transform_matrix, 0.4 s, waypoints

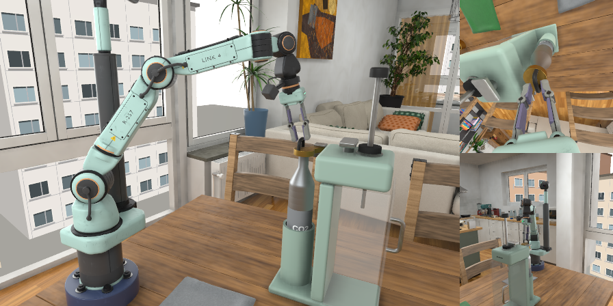R 395 261 400, 22 13 -97, -97 -5 -23, 17. Camera 606 -471 551, -46 85 -26, 88 48 1
matrix: 0.078 -0.972 0.222 0.395 -0.990 -0.049 0.134 0.261 -0.120 -0.230 -0.966 0.400; gripper: 0.017

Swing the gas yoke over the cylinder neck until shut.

matrix: 0.070 -0.974 0.217 0.348 -0.991 -0.042 0.130 0.230 -0.117 -0.224 -0.968 0.455; gripper: 0.081
